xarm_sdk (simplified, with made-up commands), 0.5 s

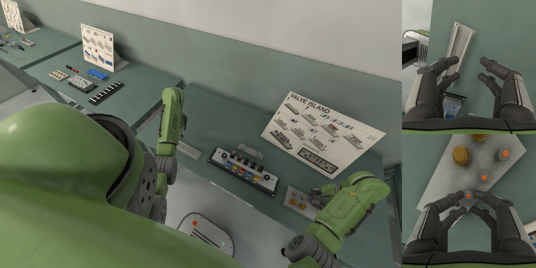R 492 -357 35, 0 0 -100, 77 64 0, 15, tips 18 -16 147, 18 15 147, -18 13 146, -18 -13 146. L 454 393 101, 0 0 -100, 93 36 0, 38, tips 18 27 147, 18 -27 147, -18 -27 147, -18 27 147. Base. Camera 95 37 783, 49 30 -82, 52 -86 0
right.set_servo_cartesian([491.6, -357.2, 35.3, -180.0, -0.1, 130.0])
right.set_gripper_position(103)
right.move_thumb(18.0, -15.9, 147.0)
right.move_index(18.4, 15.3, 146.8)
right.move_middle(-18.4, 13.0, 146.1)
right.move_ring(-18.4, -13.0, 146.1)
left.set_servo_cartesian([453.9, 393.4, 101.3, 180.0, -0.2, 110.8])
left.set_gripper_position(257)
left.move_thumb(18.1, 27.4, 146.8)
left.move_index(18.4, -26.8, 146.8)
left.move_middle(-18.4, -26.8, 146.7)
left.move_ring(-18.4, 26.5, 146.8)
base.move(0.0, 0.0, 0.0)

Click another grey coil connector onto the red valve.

right.set_servo_cartesian([491.8, -356.1, 48.1, -180.0, -0.1, 130.0])
right.set_gripper_position(1)
right.move_thumb(18.0, -10.6, 145.0)
right.move_index(18.4, 8.0, 144.7)
right.move_middle(-18.4, 7.5, 144.3)
right.move_ring(-18.4, -7.5, 144.3)
left.set_servo_cartesian([454.0, 393.1, 101.4, 180.0, -0.2, 110.8])
left.move_index(18.4, -26.7, 146.9)
left.move_middle(-18.4, -26.9, 146.6)
left.move_ring(-18.4, 26.3, 146.5)
